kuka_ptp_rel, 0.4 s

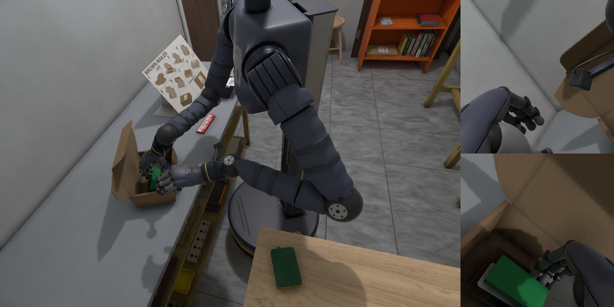R joints 25 0 -53 87 -12 -81 56, 512 40 809, 1 -2 -100, 100 -6 1, 36, tips 16 17 125, 22 69 126, 4 69 126, -13 65 120, -28 64 109. L joints -29 44 -20 136 -53 -41 79, 416 226 948, 70 -2 -71, -71 3 -70, 31, tips 15 -24 125, 21 -70 125, 5 -71 125, -13 -71 121, -28 -72 109. Torso joints 753. Base. Camera 229 726 1583, -4 -68 -73, -98 18 -12

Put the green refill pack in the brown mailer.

R: PTP_REL {A1 -0.29, A2 0.23, A3 0.53, A4 0.21, A5 0.98, A6 0.34, A7 -0.21}
R: GRIP(44.9)
R: SET_thumb({thumb_x -1.0, thumb_y -17.2, thumb_z 2.1})
R: SET_index({index_x 0.9, index_y 12.2, index_z 2.2})
R: SET_middle({middle_x -0.1, middle_y 8.9, middle_z 2.2})
R: SET_ring({ring_x 0.0, ring_y 4.9, ring_z -0.3})
R: SET_little({little_x 0.0, little_y 4.5, little_z 0.0})
L: PTP_REL {A1 -0.03, A2 0.02, A3 0.04, A4 -0.01, A5 -0.01, A6 0.03, A7 0.05}
